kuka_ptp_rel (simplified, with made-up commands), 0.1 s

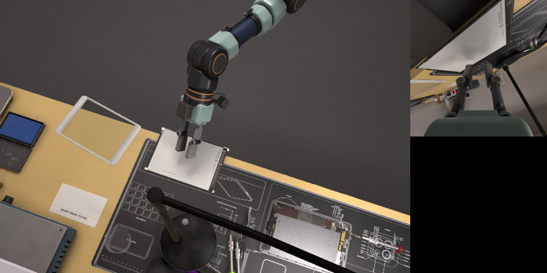R joints 23 -21 122 19 -59 4, 359 -82 53, 71 1 -70, 36 85 37, 26. Torso joints 330. Base. Camera 671 76 962, -36 -13 -92, -33 94 0

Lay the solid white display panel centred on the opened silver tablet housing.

PTP_REL {A1 1.60, A2 -2.09, A3 -0.21, A4 3.44, A5 3.46, A6 -0.84}
